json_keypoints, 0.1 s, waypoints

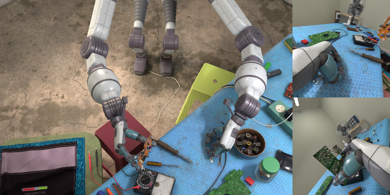R 1160 3 141, 47 86 -19, 88 -45 15, 72, tips 20 -7 154, 22 120 155, 7 51 138. L 1038 272 0, 4 -67 -74, -100 -7 1, 7, tips 24 -39 133, 26 -78 136, 8 -54 92. Camera 1746 44 1397, -56 -3 -83, -6 100 0
{"right": {"points": [1103.4, -100.7, 163.5, 1119.9, 23.3, 134.3, 1200.5, -18.1, 148.1], "thumb": [19.6, -6.5, 153.7], "index": [22.1, 119.9, 155.1], "middle": [6.8, 51.1, 137.8]}, "left": {"points": [1033.3, 352.7, 89.2, 1024.4, 271.4, 0.4, 1051.0, 273.2, 0.1], "thumb": [24.4, -39.0, 133.1], "index": [26.4, -78.1, 135.5], "middle": [8.4, -54.0, 92.5]}}

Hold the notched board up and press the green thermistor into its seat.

{"right": {"points": [1104.2, -101.0, 163.5, 1126.8, 19.6, 135.4, 1193.8, -14.2, 146.8], "thumb": [21.6, 25.3, 157.2], "index": [23.0, 86.0, 156.6], "middle": [6.9, 51.9, 138.3]}, "left": {"points": [1032.9, 352.8, 88.6, 1027.7, 271.7, -0.3, 1047.6, 273.1, -0.5], "thumb": [24.5, -44.1, 133.1], "index": [27.5, -72.1, 135.6], "middle": [8.4, -54.1, 92.6]}}
